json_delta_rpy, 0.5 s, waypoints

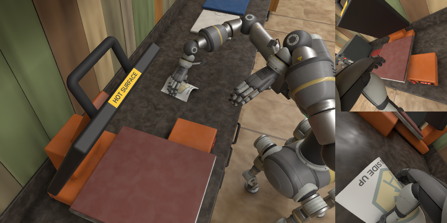R 603 -469 4, -1 -1 -100, 85 52 -1, 81, tips 12 -16 99, 17 96 98, 3 101 96, -10 101 95, -24 97 79. L 573 -53 311, 0 0 -100, -100 0 0, 81, tips 13 31 89, 18 -110 89, 3 -111 91, -11 -111 87, -25 -104 71. Camera 1052 384 892, -27 -61 -74, -92 40 1

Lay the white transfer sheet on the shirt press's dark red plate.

{"right": {"position": {"x": 1.2, "y": 1.2, "z": -0.4}, "rotation": {"roll": 0.7, "pitch": -0.3, "yaw": 0.2}, "grip": 0.87, "thumb": {"thumb_x": 1.2, "thumb_y": 23.1, "thumb_z": 5.7}, "index": {"index_x": -0.1, "index_y": -13.1, "index_z": 5.5}, "middle": {"middle_x": 0.0, "middle_y": -8.3, "middle_z": 4.5}, "ring": {"ring_x": 0.0, "ring_y": -6.7, "ring_z": 5.0}, "little": {"little_x": 0.1, "little_y": -6.0, "little_z": 4.8}}, "left": {"position": {"x": 1.1, "y": -0.7, "z": -0.2}, "rotation": {"roll": 0.2, "pitch": 0.0, "yaw": 0.0}, "thumb": {"thumb_x": -0.1, "thumb_y": 0.2, "thumb_z": -0.2}, "index": {"index_x": -0.1, "index_y": -0.6, "index_z": 0.1}, "middle": {"middle_x": 0.1, "middle_y": 0.0, "middle_z": -0.1}, "ring": {"ring_x": 0.1, "ring_y": 0.0, "ring_z": -0.1}, "little": {"little_x": -0.3, "little_y": -0.8, "little_z": -1.4}}}
